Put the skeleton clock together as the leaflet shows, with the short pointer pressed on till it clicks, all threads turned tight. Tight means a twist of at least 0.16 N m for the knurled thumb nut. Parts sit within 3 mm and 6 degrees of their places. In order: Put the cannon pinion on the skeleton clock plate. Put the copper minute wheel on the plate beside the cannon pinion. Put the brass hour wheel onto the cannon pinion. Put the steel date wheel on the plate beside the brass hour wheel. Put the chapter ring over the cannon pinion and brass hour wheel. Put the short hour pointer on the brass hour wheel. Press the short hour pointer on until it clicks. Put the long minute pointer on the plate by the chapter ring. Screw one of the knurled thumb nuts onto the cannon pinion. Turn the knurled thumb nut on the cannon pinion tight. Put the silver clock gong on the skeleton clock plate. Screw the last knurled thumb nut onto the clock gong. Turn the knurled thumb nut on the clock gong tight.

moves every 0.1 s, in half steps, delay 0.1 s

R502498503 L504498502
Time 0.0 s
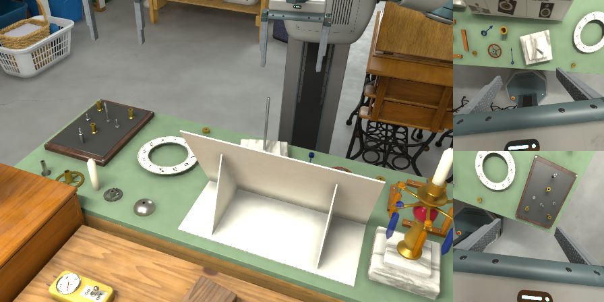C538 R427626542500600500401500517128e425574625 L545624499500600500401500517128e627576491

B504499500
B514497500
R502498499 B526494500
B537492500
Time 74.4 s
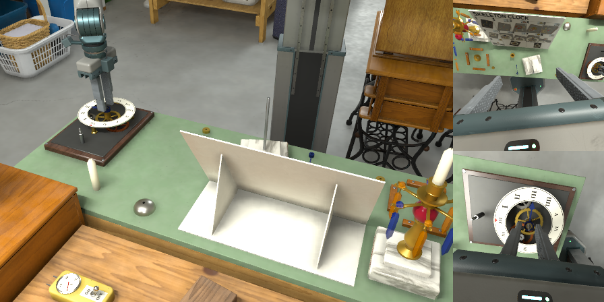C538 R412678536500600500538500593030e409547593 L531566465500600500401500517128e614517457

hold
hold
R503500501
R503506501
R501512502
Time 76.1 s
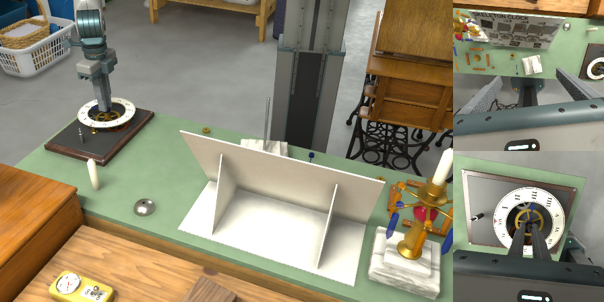C538 R411679536500600500538500593015e409548592 L531566465500600500401500517128e614517457

hold
hold
hold
R498500501
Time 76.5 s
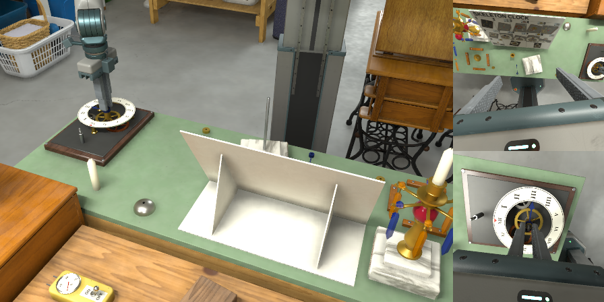C538 R412679536500600500537500593015e409547593 L531566465500600500401500517128e614517457

hold
hold
hold
hold
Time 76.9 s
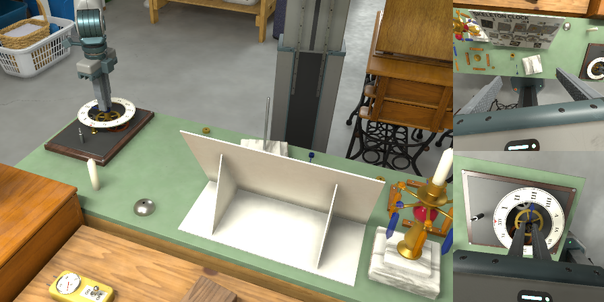C538 R411679536500600500537500593015e409547593 L531566465500600500401500517128e614517457

R502478503
R506460501500498500500
R518452498500494500500
R541462492499488498504
R569470485500480500500
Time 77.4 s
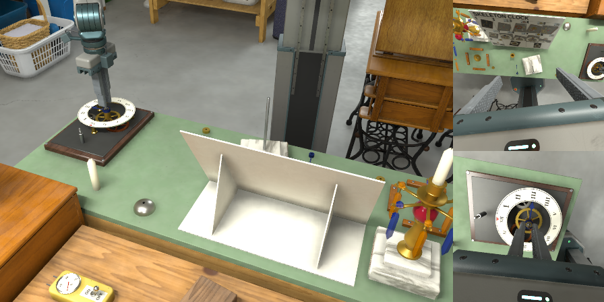C538 R412674536500600500536500593015e409544594 L531566465500600500401500517128e614517457

R596476478500472500505
R615482475500466500500
R623486476500464500504
R629490478500466500500
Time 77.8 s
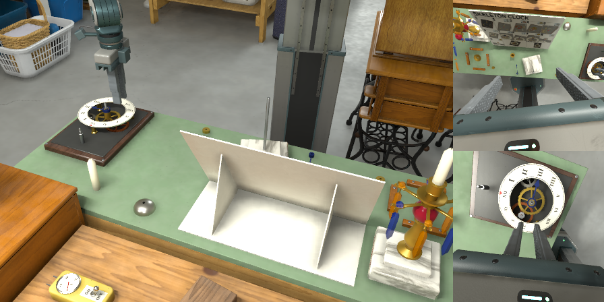C538 R427670532500600500521500598024e409545593 L531566465500600500401500517128e614517457

R629492478500468500504
R630494479499468498500
R629498482499470498500
R629500485500470500500
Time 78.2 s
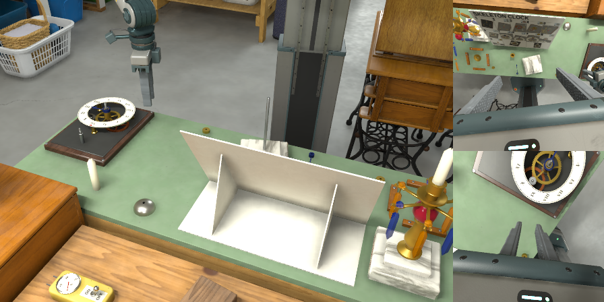C538 R450668528500600500500500600032e410556588 L531566465500600500401500517128e614517457

R629502485500470500500e523594440
R629504485500470500500
R629504485500470500500
R632506485500470500500
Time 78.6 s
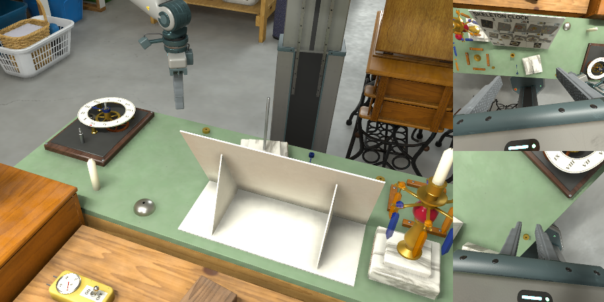C538 R473669525500600500481500598032e413572578 L531566465500600500401500517128e614517457

R630506484500470500500
R629506482500468500500
R629506482500466500500
R628508480500464500500e584588406
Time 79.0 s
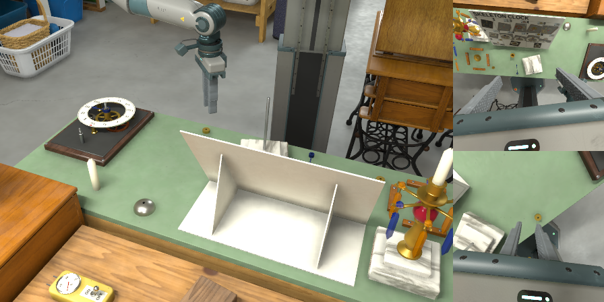C538 R496670522500600500463500593032e424593565 L531566465500600500401500517128e614517457

R627510479500462500500e589578403
R625512475500462500500
R626514472500460500500
R623516469500458500500
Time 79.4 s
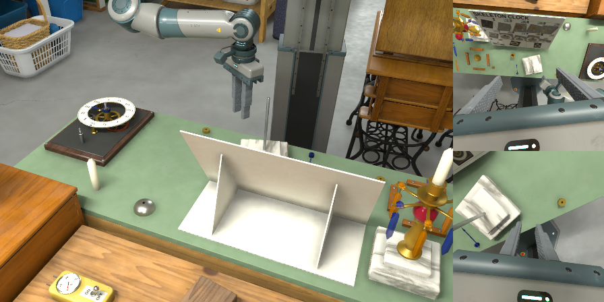C538 R521673517500600500440500580032e445611544 L531566465500600500401500517128e614517457

R622518467500456500500e605540412
R618520465500456500500e601528414
R613522464500456500500e600520420
R610526464500456500500e597516429
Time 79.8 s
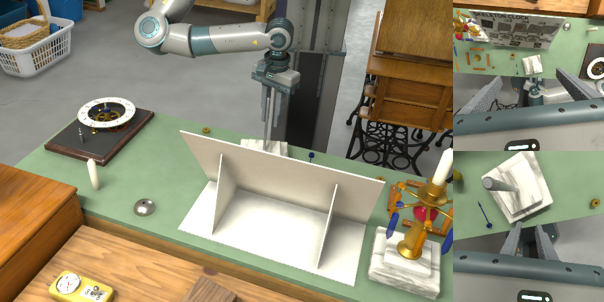C538 R540676512500600500423500563032e459617532 L531566465500600500401500517128e614517457

R606530464499456498500e594510436
R598536464499460498500e587504443
R588540466499464498500
R565538474499472498500
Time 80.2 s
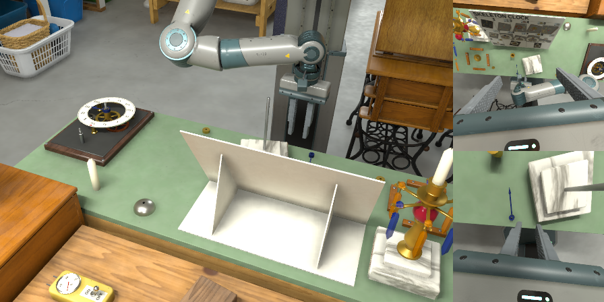C538 R559682505500600500408500540032e477619520 L532566465500600500401500517128e614517457

R542534484499482498500
R522522493499490498500
hold
R503502501
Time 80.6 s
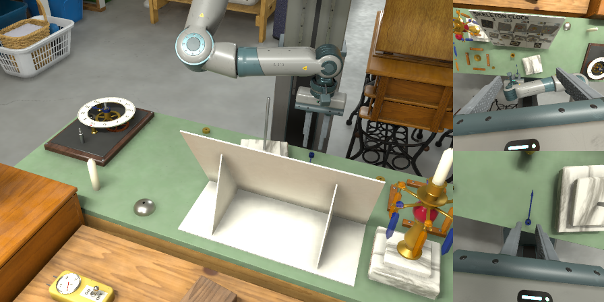C538 R568688501500600500404500527032e485620516 L532566465500600500401500517128e614517457

hold
hold
R498512501500502500500
R496526498
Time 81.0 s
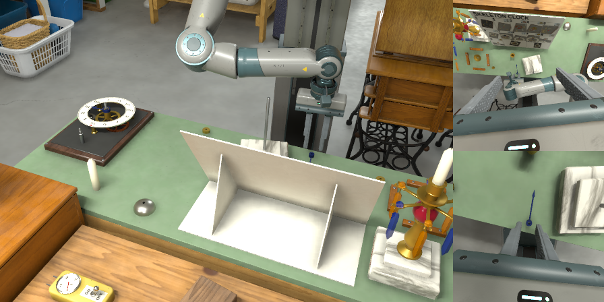C538 R569689501500600500404500527032e485620516 L532566465500600500401500517128e614517457

R496532498
R500528500
R501520502
R501514502
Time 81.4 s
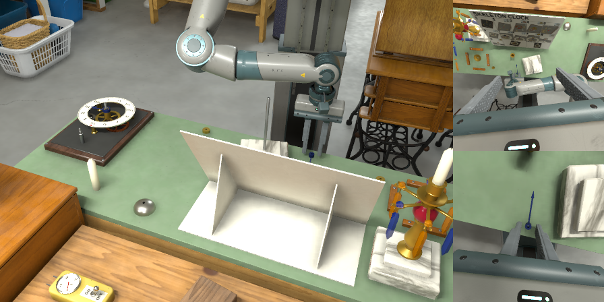C538 R568694500500600500404500528032e486621518 L532566465500600500401500517128e614517457

hold
hold
hold
R501500502500500500468
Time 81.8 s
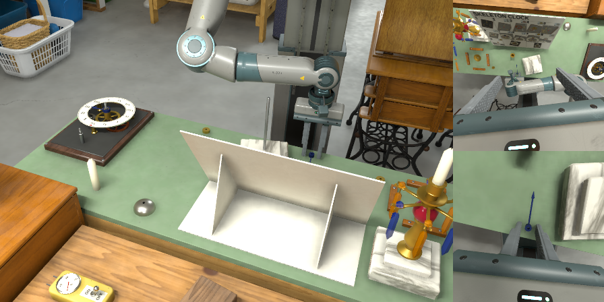C538 R568696500500600500404500527032e486622519 L532566465500600500401500517128e614517457

hold
hold
R501498502
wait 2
R499476503
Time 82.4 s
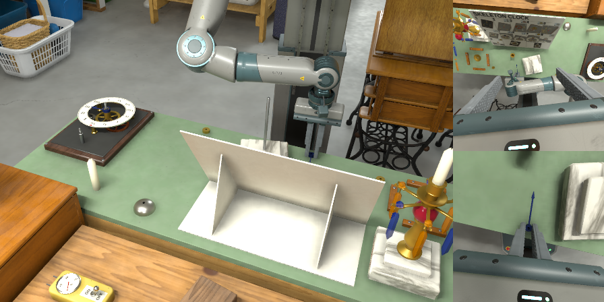C538 R568696500500600500404500527015e486622519 L532566465500600500401500517128e614517457

R494450509
R476428525e469480489
R453420545e447478499
R429428563501502502500e426478515
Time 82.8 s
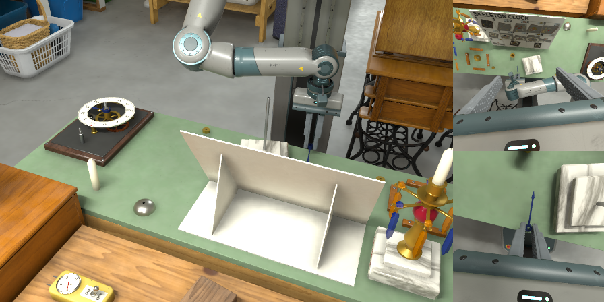C538 R566687502500600500404501528015e483620518 L532566465500600500401500517128e614517457

R413440572
R399456571501502502500
R391468567501502502500
R385476561501504502500e385460561
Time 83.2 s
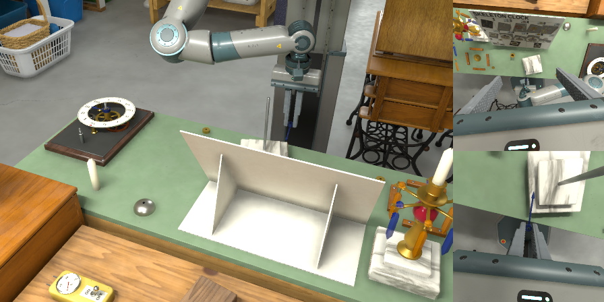C538 R550677514501600499404501528015e468617523 L532566465500600500401500517128e614517457

R381480552
R377484543
R376486536501502502500
R374488530
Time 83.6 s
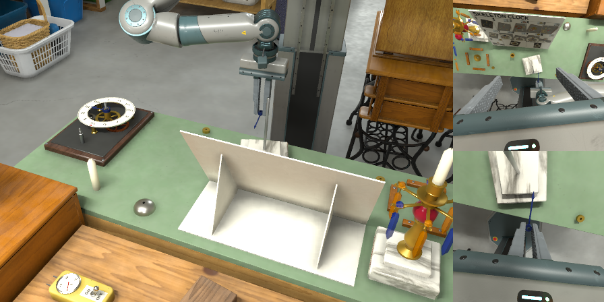C538 R528673523500600500405500530015e447609535 L531566465500600500401500517128e614517457

R372490527500502500500e392406588
R372494524500504500500e399398590
R373494521
R373494519
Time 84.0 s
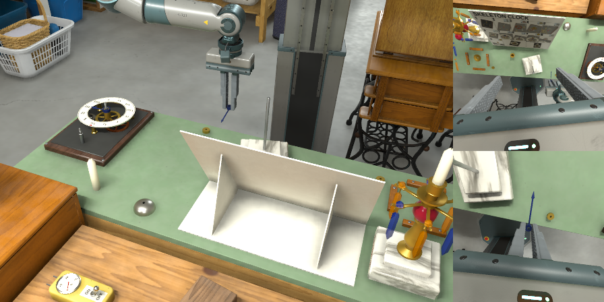C538 R504672528500600500405500532015e427593551 L531566465500600500401500517128e614517457

R371494515501502502500
R371494515
R370494514498502501500
R370496514498502501500
